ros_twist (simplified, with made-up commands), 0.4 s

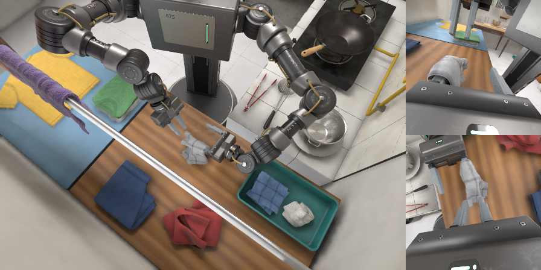R 508 58 925, 24 47 -85, 90 -44 0, 24. L 494 138 875, -40 -90 -19, -91 41 0, 78. Base. Camera 841 224 1751, -37 -9 -93, -22 98 -1

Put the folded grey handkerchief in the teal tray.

right_twist: {linear: {x: -0.016, y: -0.037, z: 0.045}, angular: {x: 0.00, y: 0.00, z: 0.00}}
right_gripper: {position: 0.024}
left_twist: {linear: {x: 0.000, y: 0.002, z: 0.031}, angular: {x: -0.09, y: 0.04, z: 0.00}}
left_gripper: {position: 0.078}
cmd_vel: {linear: {x: 0.000, y: 0.000}, angular: {z: 0.000}}
